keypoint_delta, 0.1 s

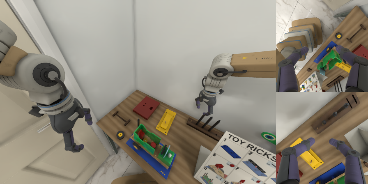R 390 454 352, 21 98 5, 23 0 -97, 33, tips 0 -25 146, 0 25 146. L -182 316 145, 1 100 1, -4 -1 100, 65, tips 0 42 146, 0 -40 147. Base. Head -7 41. Camera 1412, 0 66 75, 100 0 0

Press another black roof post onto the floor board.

R530517505502500504504500496t500500500 L501500500499500504499500495t500500500i500500500 E500500
